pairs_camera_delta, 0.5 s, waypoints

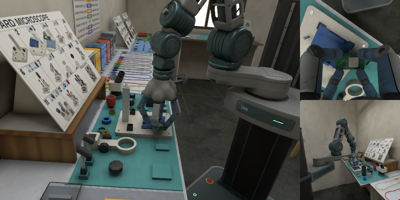R 26 72 715, -7 90 43, -21 41 -89, 49, tips 0 -34 158, 34 0 158, 0 34 158, -34 0 158. Base. Camera 1215, 7 -90 -43

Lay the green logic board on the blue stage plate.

position x=-8 y=-17 z=+43 rotation rx=-2.1 ry=+25.7 rz=+12.4 grip=-15 thumb thumb_x=+0 thumb_y=+7 thumb_z=-2 index index_x=-9 index_y=+0 index_z=-3 middle middle_x=+0 middle_y=-10 middle_z=-3 ring ring_x=+10 ring_y=+0 ring_z=-3 | base forward=+0 left=+0 turn_left=+0.0
